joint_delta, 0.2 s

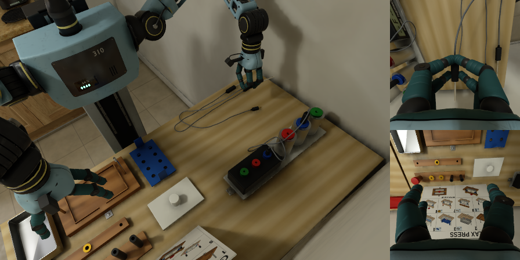R joints 129 27 -116 67 -56 98 125, 538 -184 316, 0 0 -100, 0 100 0, 112, tips 19 -66 131, 19 66 131, -19 66 131, -19 -66 131. L joints 20 119 -30 116 117 -64 -3, 378 434 149, 14 -10 -98, -97 19 -16, 0, tips 20 4 126, 19 -5 127, -19 -12 130, -19 12 131. Torso joints 698. Base. Camera 834 -44 776, -53 27 -81, 56 82 -9

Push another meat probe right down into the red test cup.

R500499500498500501499500 L614530447485611565566500t499471476i500542453m500550444r500450443
